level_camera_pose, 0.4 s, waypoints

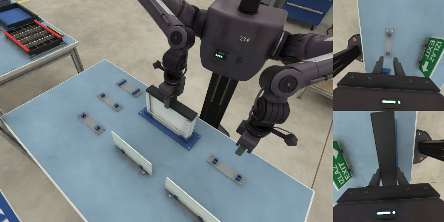R 43 594 535, 0 100 0, 64 0 77, 41. L 283 571 311, -1 100 1, -64 0 -77, 28. Base. Camera 762, 3 77 63, 100 -4 0
R511649384500600500564500577041 L571643328499600501436500423028 B500500500

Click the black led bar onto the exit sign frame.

R510649384500600500564500577031 L571643328499600500436500423028
